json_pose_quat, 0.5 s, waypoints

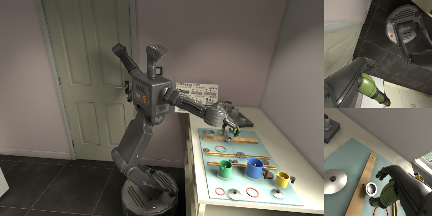R 369 -443 87, 1 1 -100, 65 -76 0, 61, tips 15 8 124, 24 85 125, 6 85 125, -10 41 66, -22 39 60. L 25 380 162, -88 -37 -30, -21 -25 94, 96, tips 15 12 123, 21 -106 124, 4 -106 125, -13 -107 122, -28 -104 102. Base. Camera -652 -1072 785, 53 74 -42, 82 -57 2
{"right": {"position": [0.369, -0.443, 0.087], "rotation": [0.003, -0.938, -0.347, -0.004], "gripper": 0.061, "thumb": [0.015, 0.008, 0.124], "index": [0.024, 0.085, 0.125], "middle": [0.006, 0.085, 0.125], "ring": [-0.010, 0.041, 0.066], "little": [-0.022, 0.039, 0.060]}, "left": {"position": [0.025, 0.380, 0.162], "rotation": [0.467, 0.702, -0.394, -0.366], "gripper": 0.096, "thumb": [0.015, 0.012, 0.123], "index": [0.021, -0.106, 0.124], "middle": [0.004, -0.106, 0.125], "ring": [-0.013, -0.107, 0.122], "little": [-0.028, -0.104, 0.102]}, "base": [0.000, 0.000, 0.000]}

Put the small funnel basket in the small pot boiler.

{"right": {"position": [0.367, -0.441, 0.059], "gripper": 0.048, "thumb": [0.015, 0.018, 0.124], "index": [0.024, 0.076, 0.125], "middle": [0.006, 0.076, 0.125], "ring": [-0.010, 0.041, 0.065], "little": [-0.021, 0.039, 0.059]}, "left": {"position": [0.024, 0.379, 0.162], "rotation": [0.463, 0.702, -0.397, -0.367]}}
